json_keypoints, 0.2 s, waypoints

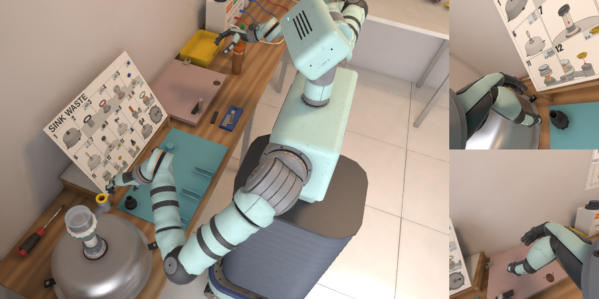R 421 -403 1059, 52 63 -57, 77 -64 0, 50, tips 13 8 105, 18 70 105, 4 71 105. L 491 225 893, 20 -2 -98, -83 -54 -16, 55, tips 13 -5 105, 20 -73 105, 6 -73 106. Base. Camera 30 681 1839, 19 -61 -77, -93 -37 6
{"right": {"points": [357.8, -478.5, 1128.3, 393.6, -380.6, 1059.2, 447.8, -425.5, 1059.5], "thumb": [12.8, 7.6, 104.8], "index": [17.5, 70.4, 105.5], "middle": [3.7, 70.7, 105.4]}, "left": {"points": [467.2, 227.4, 1010.8, 459.8, 204.9, 887.3, 522.0, 245.5, 899.1], "thumb": [13.1, -5.3, 105.1], "index": [20.3, -73.2, 105.4], "middle": [5.8, -72.8, 105.6]}, "base": [0.0, 0.0, 0.000]}

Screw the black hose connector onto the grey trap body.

{"right": {"points": [358.0, -478.6, 1128.2, 393.7, -380.5, 1059.2, 448.0, -425.5, 1059.4], "thumb": [12.7, 7.6, 104.8], "index": [17.5, 70.1, 105.4]}, "left": {"points": [486.1, 217.7, 978.3, 464.3, 193.4, 856.9, 523.6, 239.3, 860.3], "index": [20.3, -73.4, 105.4], "middle": [5.7, -72.9, 105.6]}, "base": [0.0, 0.1, 0.000]}
